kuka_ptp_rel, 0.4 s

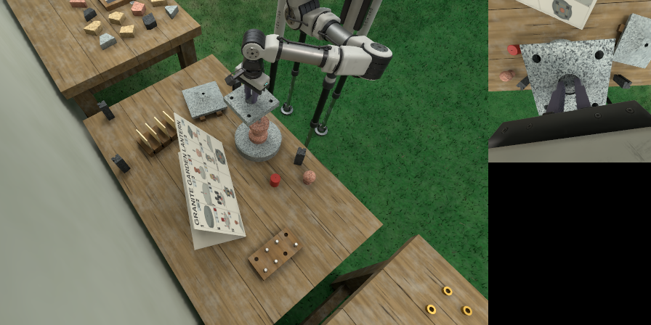R joints -73 97 75 128 -105 -97 -54, 601 47 273, 1 0 -100, -7 -100 0, 19. Torso joints 629. Base. Camera 1134 437 1042, -36 -29 -89, -62 78 0

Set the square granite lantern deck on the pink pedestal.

PTP_REL {A1 -4.96, A2 -4.57, A3 5.37, A4 2.67, A5 6.68, A6 1.54, A7 3.60}
GRIP(40.0)
